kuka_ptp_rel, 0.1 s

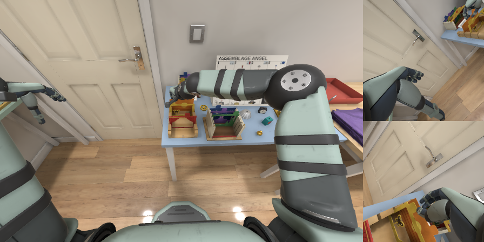R joints 124 8 54 86 36 7 -30, 621 17 943, 21 4 -98, 90 38 21, 9, tips 14 40 102, 18 65 106, 4 59 105, -8 27 57. L joints 155 -9 -73 106 -70 -24 -7, 421 401 1090, 0 0 -100, -100 0 0, 81, tips 13 10 103, 18 -89 104, 3 -89 105, -11 -90 102. Torso joints 633. Base. Camera 131 -1 1362, 64 -2 -77, -3 -100 0

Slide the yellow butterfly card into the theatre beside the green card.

R: PTP_REL {A1 -0.03, A2 0.30, A3 -0.14, A4 0.24, A5 -0.18, A6 0.12, A7 -0.14}
R: GRIP(9.7)
